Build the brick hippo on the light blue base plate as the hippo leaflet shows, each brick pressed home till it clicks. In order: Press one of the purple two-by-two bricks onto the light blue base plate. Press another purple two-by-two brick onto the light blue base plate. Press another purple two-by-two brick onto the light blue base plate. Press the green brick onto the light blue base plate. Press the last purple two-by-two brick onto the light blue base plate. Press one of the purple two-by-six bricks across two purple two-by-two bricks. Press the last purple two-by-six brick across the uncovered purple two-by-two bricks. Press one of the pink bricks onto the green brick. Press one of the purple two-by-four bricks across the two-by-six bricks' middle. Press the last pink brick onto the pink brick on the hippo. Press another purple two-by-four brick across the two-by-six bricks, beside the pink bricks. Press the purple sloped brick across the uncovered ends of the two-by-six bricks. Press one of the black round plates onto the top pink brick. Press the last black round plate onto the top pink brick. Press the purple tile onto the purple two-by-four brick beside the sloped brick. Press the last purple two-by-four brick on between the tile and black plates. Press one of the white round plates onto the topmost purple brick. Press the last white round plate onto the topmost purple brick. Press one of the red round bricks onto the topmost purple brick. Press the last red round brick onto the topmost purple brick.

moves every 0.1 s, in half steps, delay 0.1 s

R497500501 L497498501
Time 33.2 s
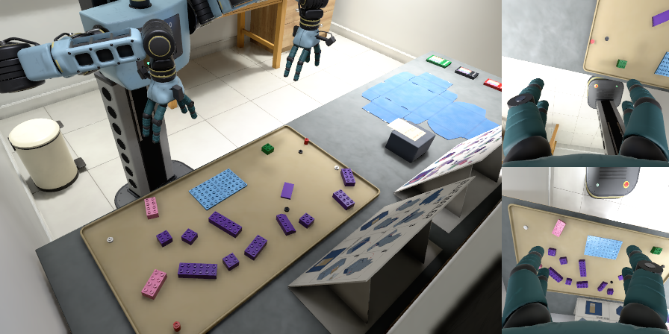C545 R454633422500600500560500580111t519434631i519566631m481566631r481434631e379590408 L547631502500600500439500420112t519566631i519434631m481434631r481566631e520588573

B504500496
B513501487
R500500500 L500500500 B526501474
B538501463
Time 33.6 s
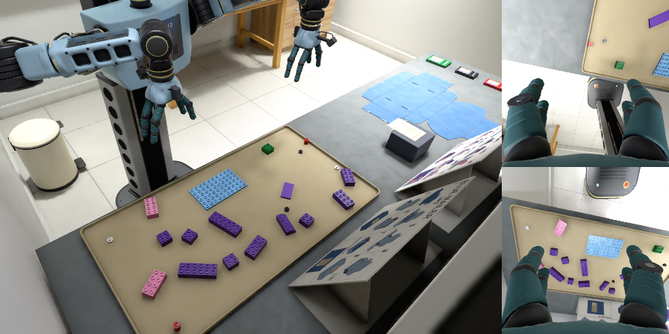C545 R453632420500600499562500578111t519434631i519566631m481566631r481434631e379590407 L548631498500600500438500422112t519566631i519434631m481434631r481566631e522588570

B546500456
B548500453
B545500456
B537501463
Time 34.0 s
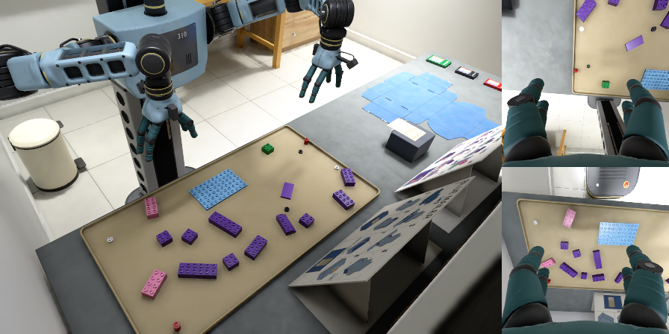C545 R455633402499600500572500570111t519434631i519566631m481566631r481434631e379590401 L559632467500600500428500430112t519566631i519434631m481434631r481566631e540588545

B526501474
B513500487
hold
hold
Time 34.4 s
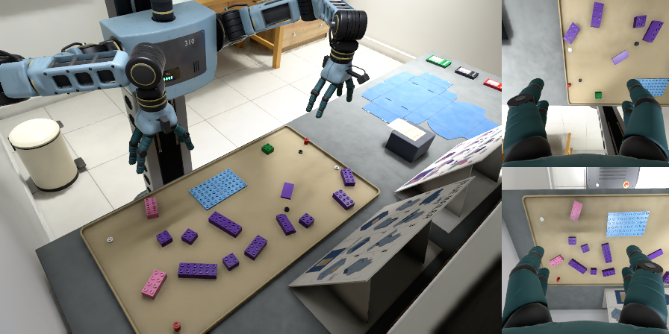C545 R454633394500600500576500565111t519434631i519566631m481566631r481434631e377590396 L562631452500600500424500435112t519566631i519434631m481434631r481566631e550588528

hold
hold
hold
hold
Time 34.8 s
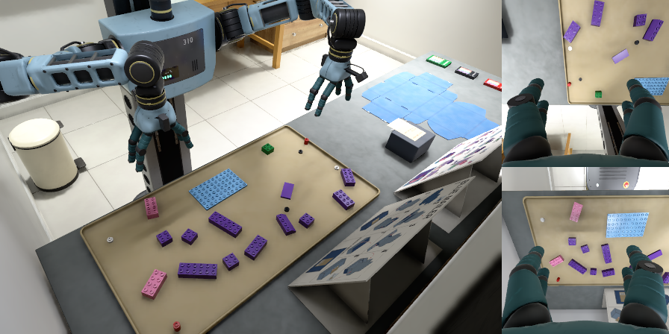C545 R453633394500600500576500565111t519434631i519566631m481566631r481434631e378590396 L561631453500600500424500435112t519566631i519434631m481434631r481566631e550588528

hold
hold
R499498497503486503500t500509500i500491500m500491500r500509500 L496506483495500496500t500490500i500510500m500510500r500490500
R502498490508472507500t500512500i500488500m500488500r500512500 L492520460490498492500t500488500i500512500m500512500r500488500
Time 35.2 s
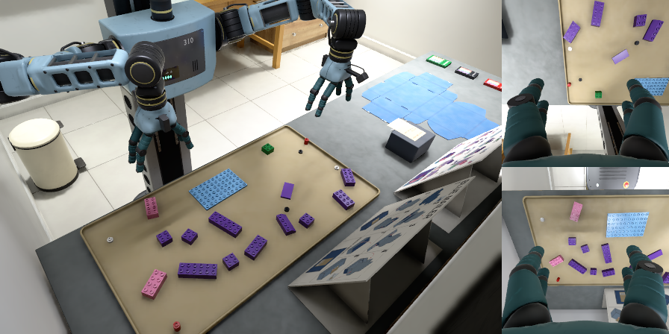C545 R453633394500600500576500565111t519434631i519566631m481566631r481434631e378590396 L561631453500600500424500435112t519566631i519434631m481434631r481566631e550588528

R505498481512450513500t500511500 L485548428482496485500t500489500i500512500m500512500r500488500
R510498474514432518500t500511499i500490499m500490499r500510499 L482572403475494477500t500489500i500511500m500511500r500489500
R512500470515420523500t500511500i500489500m500489500r500511500 L477592388472494474500t500489500i500511500m500511500r500489500
R514510471513414527500t500511500i500489500m500489500r500511500 L476600381468494472500t500489500i500511500m500511500r500489500
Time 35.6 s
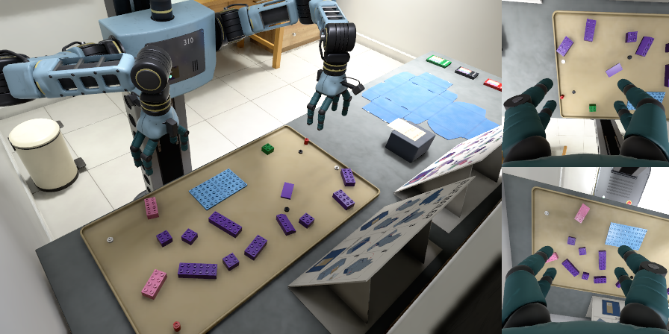C545 R454633391491599505555500583087t519449631i519552631m481552631r481448631e382590395 L560639441509599491426501433087t519551631i519448631m481448631r481552631e550590524

R515536472508414529500t500512500i500488500m500488500r500512500e576498493 L474606380468496472500t500489500i500511500m500511500r500489500
R517564472505414530500t500512500i500489500m500489500r500511500e576494498 L472608379467496470500t500489500i500511500m500511500r500489500
R520586471501414530500t500511500i500489500m500489500r500511500e575500500 L472608379467496470500t500489500i500511500m500511500r500489500
R520600471499412530500t500505500i500490500m500490500r500510500e572512498 L472608379467496470500t500495500i500510500m500510500r500490500
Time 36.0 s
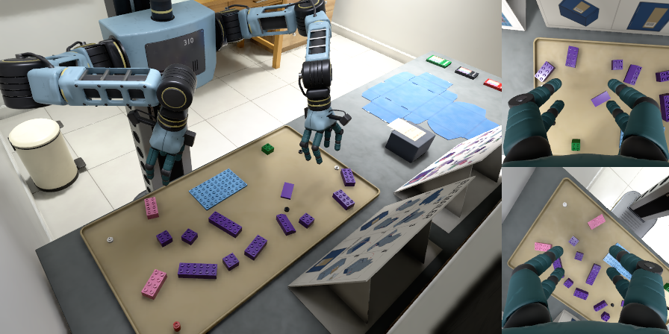C545 R456639386473596503511500599059t519463631i519540631m481540631r481460631e393589394 L557655422524594476428501431061t519537631i519460632m481460632r481540631e549594513

R521606474495412530500t500504500i500495500m500495500r500505500 L473608378467496470500t500495500i500505500m500505500r500495500
R523608475491412529500t500501500i500499500m500499500r500501500 L473606382469496470500t500499500i500501500m500501500r500499500
R524610477487412527500t500507499i500492499m500492499r500508499 L476592398472496474500t500492498i500509498m500509498r500491498
R523610479483412526500t500501500i500499500m500499500r500501500 L478574418478498480500t500499499i500501499m500501499r500499499
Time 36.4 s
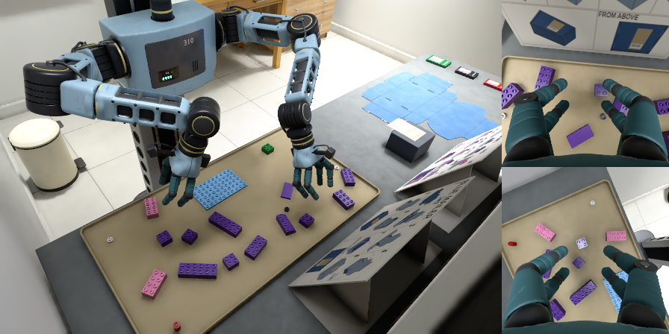C545 R459655381460590485464500593049t519468631i519533631m481533631r481467631e405592393 L553672402539584463430501428049t519532631i519467632m481467632r481533632e543602497

R522610483480412522500t500506499i500490498m500490498r500510498 L486546449484498487500t500494499i500510498m500510498r500490498
R523606485479414520500t500498500i500501500m500501500r500499500 L491522475490500492500t500502501i500498501m500498501r500502501
R520592488481426516500 Lt500502501i500498501m500498501r500502501
R516574491483440510500 L497500501i500496501m500496501r500504501
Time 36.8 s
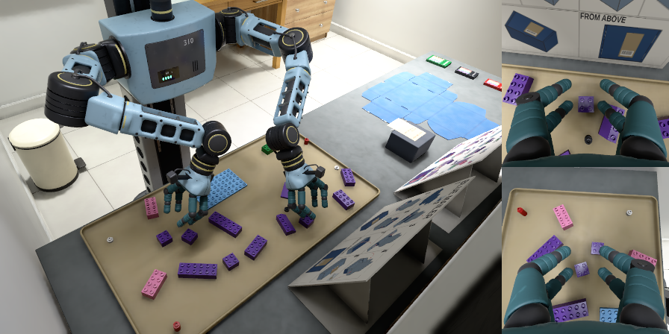C545 R463672377462582458425500567039t519472631i519528631m481528631r481472631e413597393 L551680393545578457431500428040t519528631i519472631m481472631r481528631e537609488

R510546495489462506500
hold
R501508503498492499500
hold
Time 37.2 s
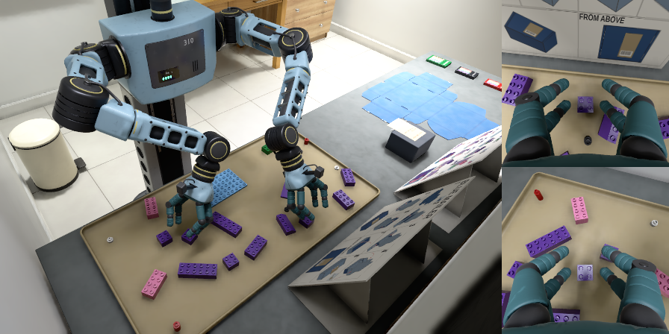C545 R465680375468578446413499550044t519469631i519530631m481530631r481470631e416600394 L551680393546577456431500428045t519531631i519469631m481469631r481531631e537609488

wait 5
L499498504
R497496501
hold
hold
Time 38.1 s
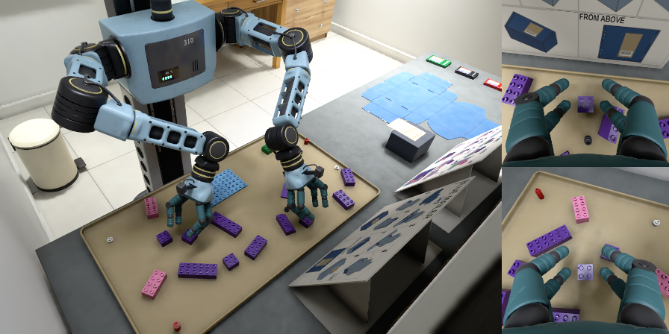C545 R465680375469578445413500549044t519469631i519530631m481530631r481470631e416600393 L551680393546577456431500428045t519531631i519469631m481469631r481531631e537609488

hold
hold
R499516502498498499500 L502514501
R499532502 L503530499
R499546502 L501542498
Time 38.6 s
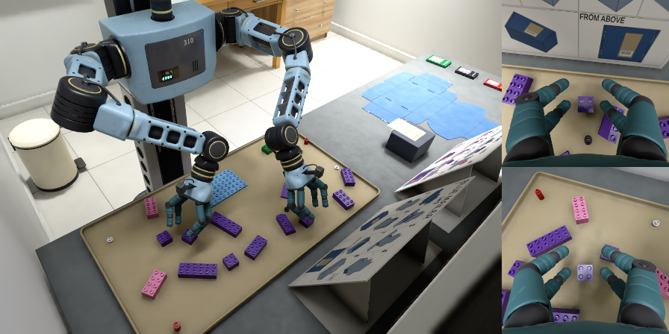C545 R465680375469578445413500549044t519469631i519530631m481530631r481470631e416600393 L551680393546577456431500428045t519531631i519469631m481469631r481531631e537609488

R499546502500498500500 L500544500
R499538502 L500536500500502500500
R499528502 L499526502
L499514502
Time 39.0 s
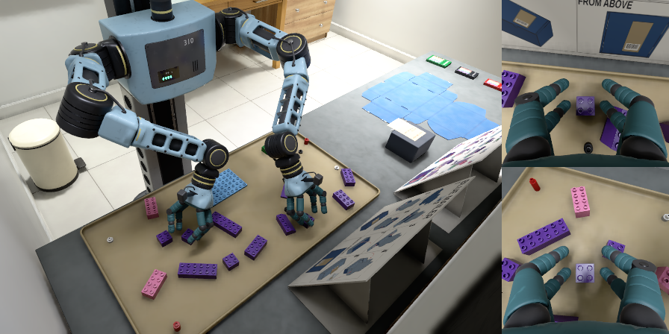C545 R465687375470578445412500548044t519469631i519530631m481530631r481469631e418604393 L551687393545578456431500428045t519531631i519469631m481469631r481531631e536613487

L497506503500500500500
L499502504
R499500504
L499500502
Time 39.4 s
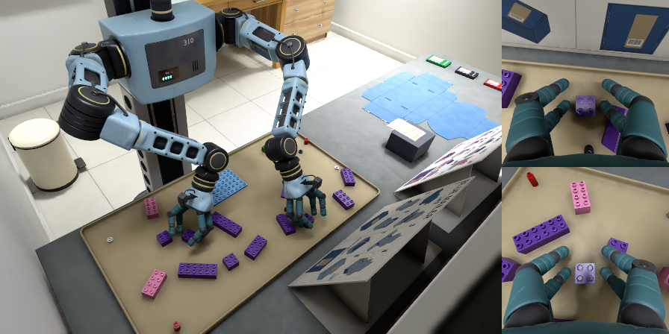C545 R465689375470578445412500548044t519469631i519530631m481530631r481469631e418605393 L551689393545578456430500428045t519531631i519469631m481469631r481531631e536614487

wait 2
R499500502t500511500i500488500m500488500r500512500
R499502502t500512500
Rt500503500i500498500m500498500r500502500
Rt500507498i500488497m500488497r500512497
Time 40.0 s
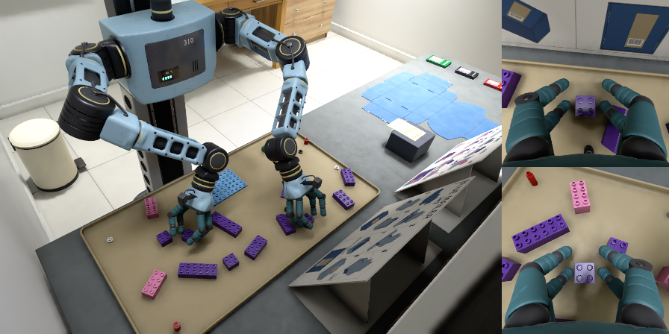C545 R465690376470578445412500548030t519477631i519524631m481524631r481476631e418605393 L551689393545578456430500428045t519531631i519469631m481469631r481531631e535614486

Rt500513495i500478491m500476491r500524491
Rt500524489i500464481m500463481r500537481
Rt500520490i500470482m500463479r500537479
R499494502t500509496i500486492m500467483r500533483
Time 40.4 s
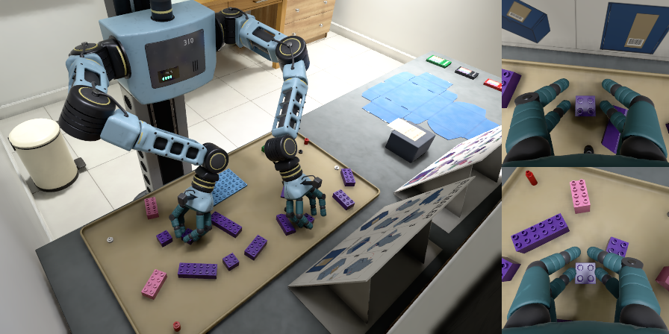C545 R465690375470578445412500548000t519490626i519504625m481521631r481479631e418606393 L551689393545578456430500428045t519531631i519469631m481469631r481531631e535614486

R499474504t500489506i500517508m500498501r500502501
R499452513500502500500i500518508m500497501r500503501
R500448545500510500500
R501458584499518502500i500509503m500495500r500505500
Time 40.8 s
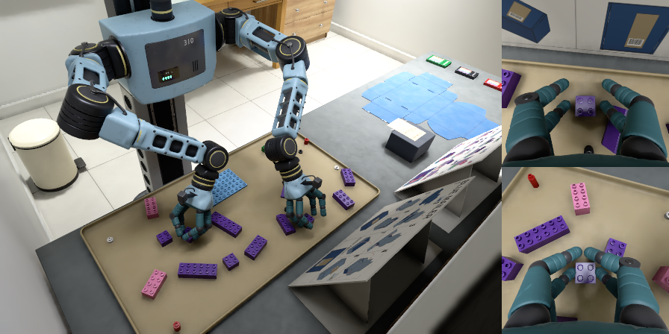C545 R465687376470578445412500548008t519485630i519510628m481522632r481478632e417604393 L551689393545578456430500428045t519531631i519469631m481469631r481531631e535614486

R502476626499528502500m500494499r500506499
R503490652499532502500m500493498r500507498
R503504667499536502500m500492498
R502514669499536502500m500492497r500508497e585522542
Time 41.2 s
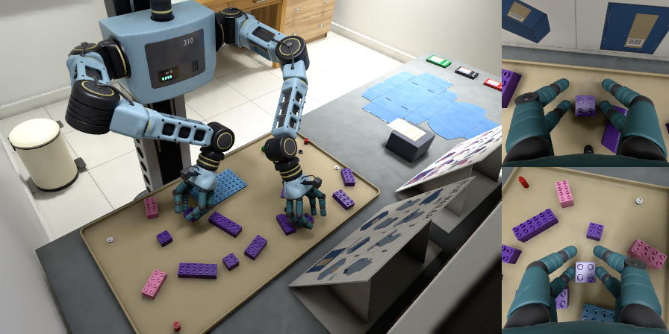C545 R466682392464578448418501558021t519481631i519519631m481522633r481478633e423603395 L551689393545578456430500428045t519531631i519469631m481469631r481531631e535614486

R502518647502532501500m500491497r500509497e582514547
R501518618502526501500e569512544
R500514575502518501500t500501500m500490497r500510497
R497508540
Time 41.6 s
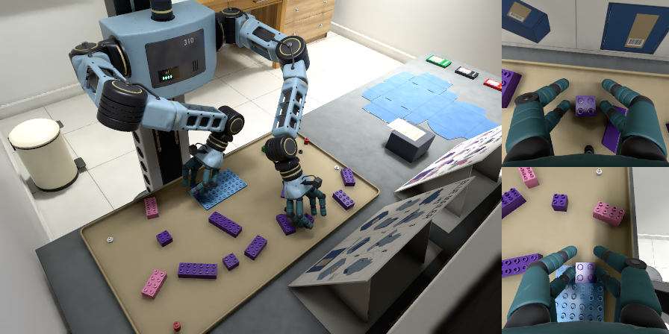C545 R466684416456577455430501571021t519481631i519519631m481522632r481478632e435606402 L551689393545578456430500428045t519531631i519469631m481469631r481531631e535614486

Rm500489497r500511497
R498500506m500489496
Rm500488496r500512496
hold
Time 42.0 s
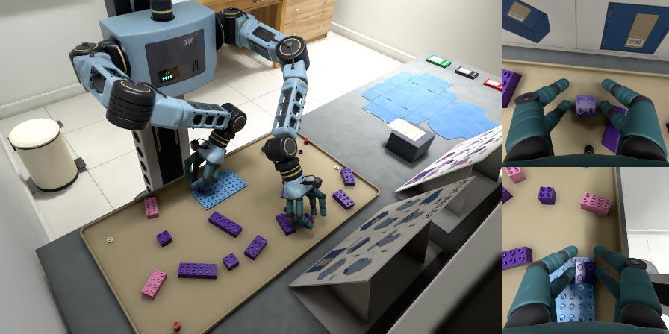C545 R466685420453578457433500574021t519482631i519519631m481522632r481478632e438607404 L551689393545578456430500428045t519531631i519469631m481469631r481531631e535614486

Rm500487496r500513496
hold
Rm500486495r500514495
hold
Rm500485495r500515495
hold
Rm500484495r500516495
Rm500484494
R499504502m500483494r500517494
R501510503
R501514503m500482494r500518494
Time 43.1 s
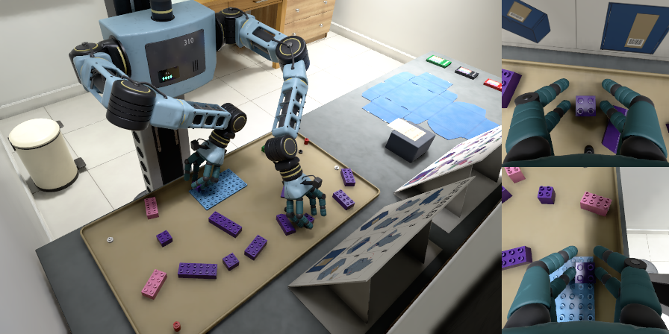C545 R466686421453578458433500574021t519482631i519519631m481521631r481479632e438607404 L551689393545578456430500428045t519531631i519469631m481469631r481531631e535614486

R501514503
R499510502r500519493
R497508501m500481493
R497510501r500520493
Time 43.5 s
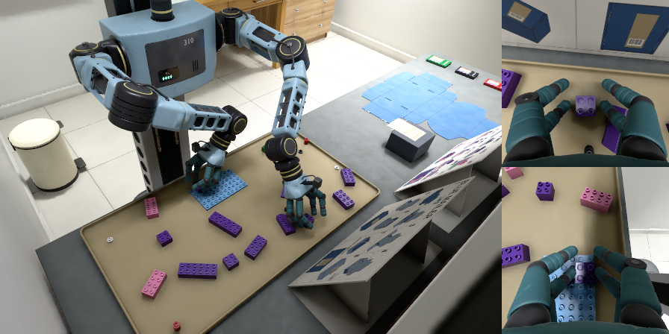C545 R467687421453578458433500574021t519482631i519519631m481521631r481479632e439608404 L551689393545578456430500428045t519531631i519469631m481469631r481531631e535614486

R497514501m500480493
R497520501r500521493
R497522501m500479493r500521492
R497520501
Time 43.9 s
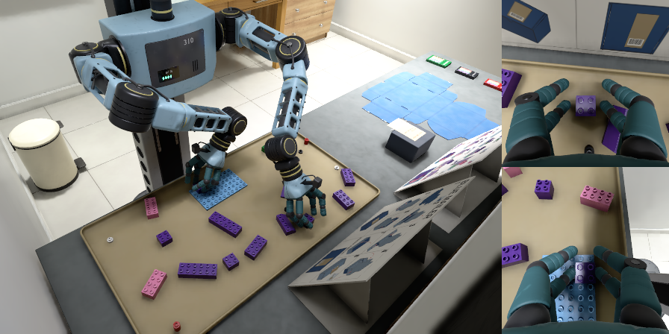C545 R467689421453578457433500574021t519482631i519519631m481521631r481479631e439609404 L551689393545578456430500428045t519531631i519469631m481469631r481531631e535614486

Rm500479492r500522492
Rm500478492r500522492
hold
Rm500477492r500523492
hold
Rt500493500i500506500m500483493r500517494 Lt500494500i500506500m500506500r500494500
R497506501t500481500i500518500m500496496r500504497 L500500500t500497499i500504499m500504499r500496499
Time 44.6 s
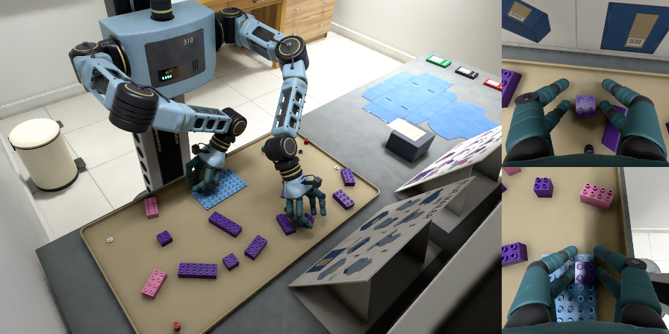C545 R467690421454578457433501574021t519482631i519519631m481521631r481479631e439609404 L551689393545578456430500428045t519531631i519469631m481469631r481531631e535614486

R497500501t500477500i500522500m500504498r500496499 L500502500t500489497i500517496m500517496r500483496
R497496501m500508499r500492500 Lt500495500i500505500m500505500r500495500
Rm500511500r500488501 Li500504501m500504501r500496501
Rm500514501r500486501 Lt500498501i500501501m500497501r500503501
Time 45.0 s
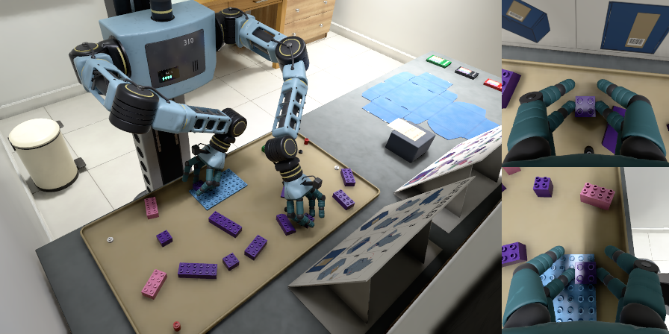C545 R467690421454578458433500574060t519461632i519537631m481524630r481477630e439609404 L551690393545578456430500428026t519522630i519480629m481478630r481522630e535615486

Rm500513501r500486501 Li500501500m500501500r500499500
Rm500510501r500489501 Lt500490497i500515495m500516495r500484495
Rr500493500 Lt500481492i500529486m500531486r500468486
Rm500504500 Lt500476489i500535480m500538479r500461479
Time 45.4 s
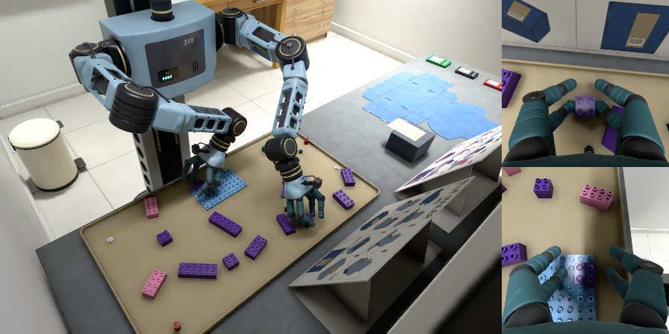C545 R467689421453578458433500574067t519458631i519541631m481538631r481462631e439609404 L551689393545578456430500428021t519519630i519482630m481478631r481522631e535615486

Rm500502500 Lt500486493i500522487m500534482r500466482
Lt500510505i500484507m500502501r500498501
Lt500511505i500482507m500503501r500498501
R499486502t500511500i500488500m500488500r500512500 Li500483507r500497501
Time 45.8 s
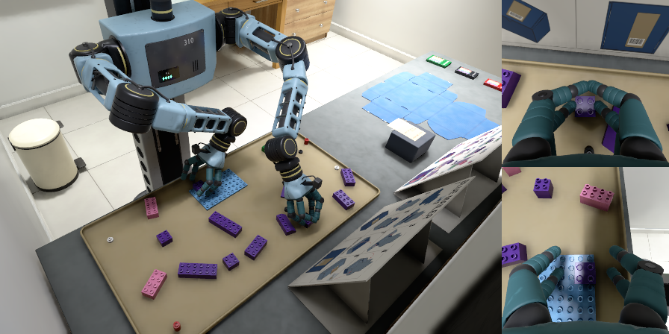C545 R467689421453578458433500574067t519458631i519541631m481541631r481458631e439609404 L551689393545578456430500428000t519509627i519497624m481479631r481521631e535615486

R499460502 Lm500506500r500495500
R499444491500496500500t500511500i500488500m500488500r500512500 L499486502i500496501e499488497
R498444471501486498500t500504499i500494499 L497460503m500507499r500494499
R500458434501468496500t500513497i500481496m500481496r500519496 L486442514i500501500m500508498r500493498
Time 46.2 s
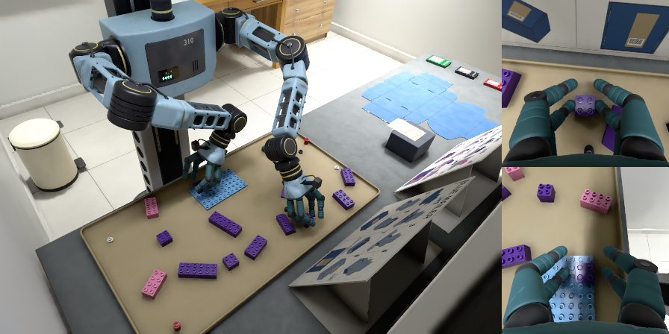C545 R467685421454578458432500574047t519468631i519531631m481531631r481468631e438606404 L551689393545578456430500428022t519519631i519481631m481478632r481522632e535614486

R502476387504446495500t500505499i500493499m500493499r500507499 L468438532500502500500i500501500r500492498
R507488352506428496500t500512497i500483495m500483495r500517495 L444452549m500509497r500491497
R514494334508416497500t500495502i500508502m500508502r500492502 L426470561
R527496334508410497500 L410484564500502500500m500510497r500490497
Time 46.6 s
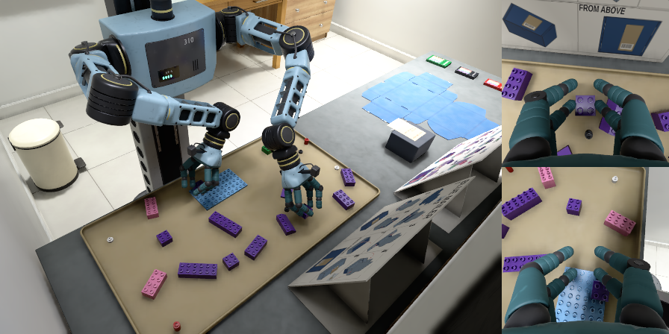C545 R467680406466580450417500556026t519477630i519520629m481520629r481480629e428600399 L548681397545577455430500429021t519519631i519481631m481478632r481522632e538607490

R543498343508406497500 L397494560500504500500m500510497r500490497
R560498358508406497500t500497500m500506501r500494501 L384498553m500511496r500489496e491482494
R577498371507406498500e436518481 L371502544502504501500e476490473
R591498383507406498500 L356508532502504501500r500488496e458496453
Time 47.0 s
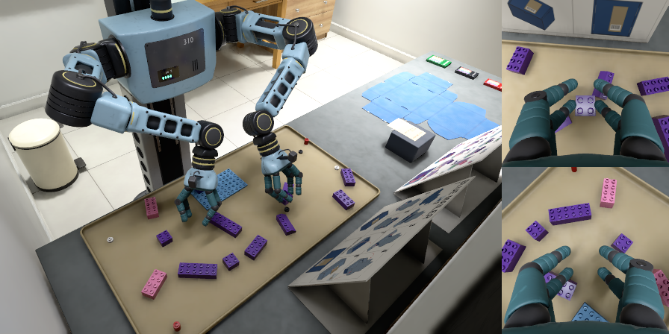C545 R474680381493583445401499511039t519472631i519527631m481527631r481472631e412597393 L533679406544577454429500430021t519519631i519482631m481479632r481522632e540603493

R606498395507406498500 L344516520502504501500m500512496
R605496412505414498500 L329524508r500487496
R595496432503428499500 L320528498500504500500m500513496
R571496455501448498500 L329528493r500486495
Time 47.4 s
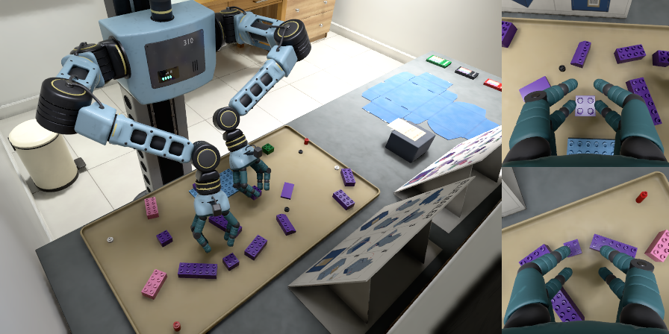C545 R489680363519586453408499462040t519472631i519528631m481528631r481472631e409601392 L509681410543577454427500431021t519519631i519482631m481479632r481522632e532603484

R542496476 L351524491m500514495
L393516494r500485495
R508498501499494497500 L438508499499502502500m500515495r500485495
Lm500516495r500484495
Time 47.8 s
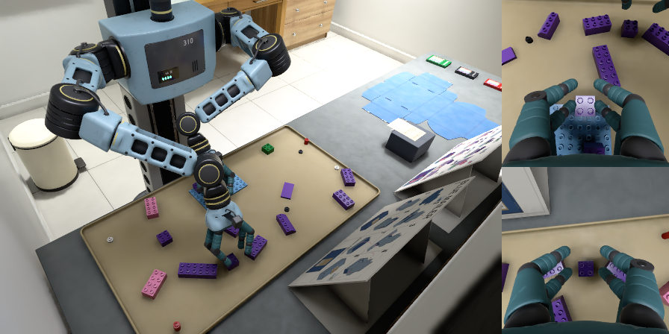C545 R498680357529586459418500442040t519472631i519528631m481528631r481472631e412604392 L484685409543577454427500432021t519519631i519482631m481479632r481521631e517609473

L492500503
Lm500517494r500483494
hold
Lr500482494
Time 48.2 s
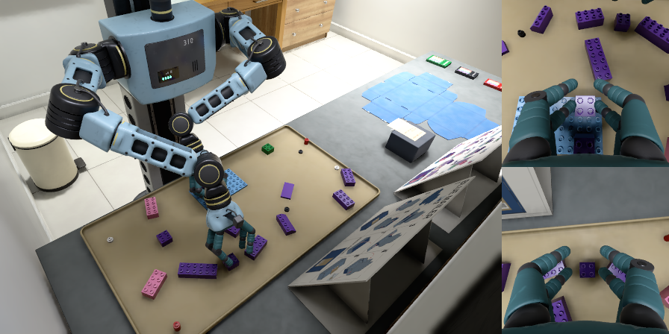C545 R499680357530586459419500441040t519472631i519528631m481528631r481472631e412604392 L481685409542578453426500433021t519519631i519482631m481479632r481521631e515609472

Lm500518494
Lr500481494
Lm500519493
hold
Lm500520493r500480493
hold
Lm500521493r500479493
hold
Lm500522492r500478492
R499498504
R499498504502500501500
Lm500523491r500477491
hold
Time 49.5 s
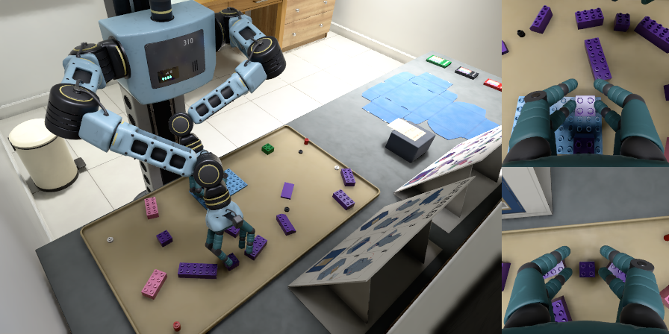C545 R498680357530586459419500441040t519472631i519528631m481528631r481472631e412604392 L481685409542578453426500433021t519519631i519482631m481479632r481521632e515609472

Lm500524491r500476491
hold
Lm500525490r500476490
R501502503 L501500503r500475490
R499516502 L502506501
R499532504 L502512501501502498500m500526489r500475489
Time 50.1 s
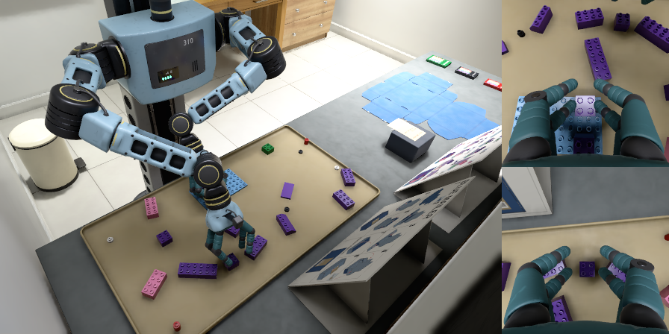C545 R498680357530587460419500441040t519472631i519528631m481528631r481472631e412604392 L481685409542578453426500433021t519519631i519482631m481479632r481521632e515609472

R497544503 L500514500r500474489
R499546504 L499512502m500527489
R499538502 L499510502
R499528502 L501512503r500473488
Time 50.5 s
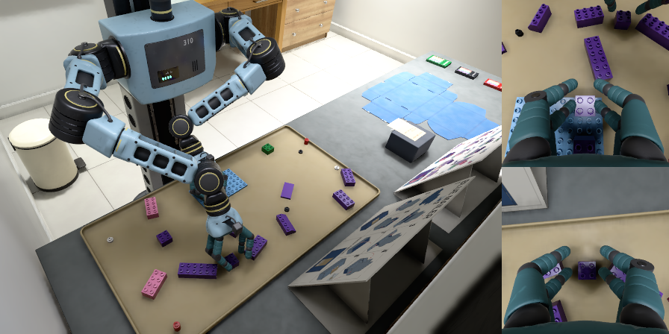C545 R498687358530587460419500441040t519472631i519528631m481528631r481472631e413607392 L481687408543577453425501433021t519519631i519482631m481479632r481521632e515610472

L501516503m500528488
L501522503
L501526503m500529488r500473488
L501530503m500529488r500472488
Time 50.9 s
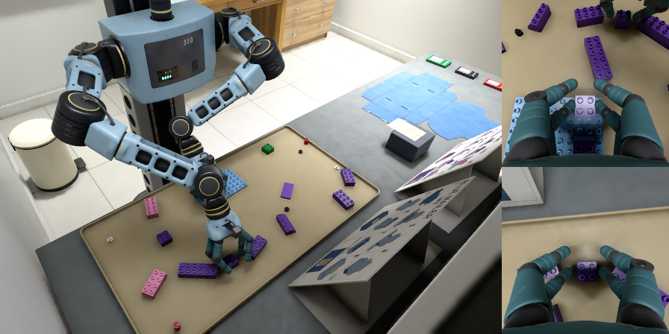C545 R498689358530587460419500441040t519472631i519528631m481528631r481472631e414609392 L481687408543577453426500433021t519519631i519482631m481479631r481521631e515611472

hold
Lm500529487
Lm500530487r500471488
hold
Lr500471487
Lm500531486r500470487
hold
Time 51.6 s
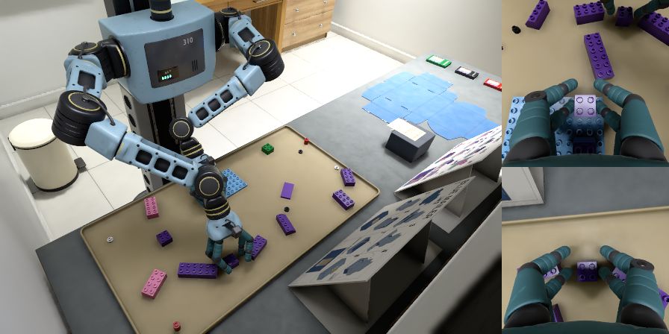C545 R498689358530587460419500441040t519472631i519528631m481528631r481472631e414609392 L481689408542577453425500433021t519519631i519482631m481479631r481520631e515612472

hold
R501500498 Lm500532486r500469487
R501500496
Lm500533485
Lr500468486
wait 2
L501504503m500534484
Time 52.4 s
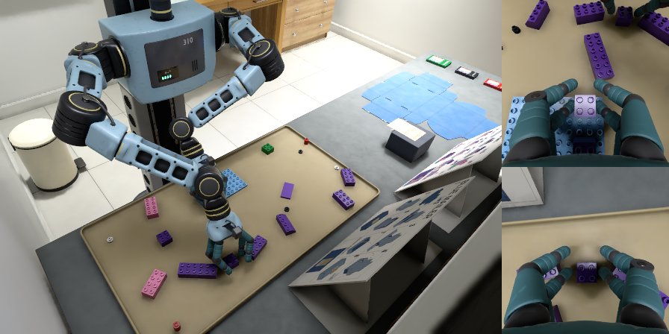C545 R498689357530587460419500441040t519472631i519528631m481528631r481472631e414609392 L481689408542577453425500433021t519519631i519482631m481479631r481520631e515612472

L501492503r500467486
L501488503500502500500
L500488504m500535484r500466485
Lm500535483
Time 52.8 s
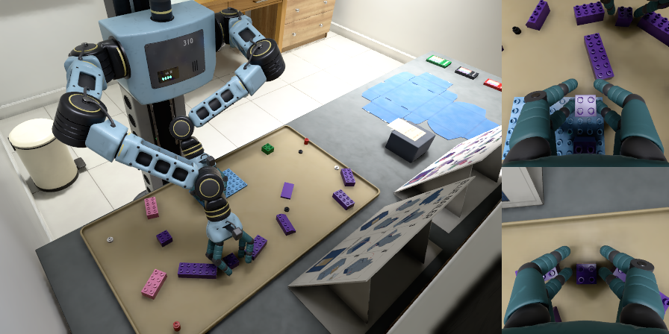C545 R498690357530587460419500441040t519472631i519528631m481528631r481472631e414609392 L481688408542578453425500434021t519519631i519482631m481480632r481521632e515611472

L499496504
Lr500465483
L502502501m500535482
L503502503r500464482
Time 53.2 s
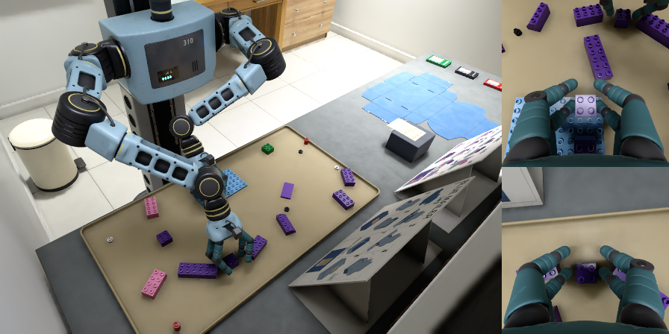C545 R498690357530587460419500441040t519472631i519528631m481528631r481472631e414609392 L481687409542578453425500434021t519519631i519482631m481480632r481521632e515610472

L502502505
L498500506m500536481r500464481
L496500505r500463481
L496500500r500463480
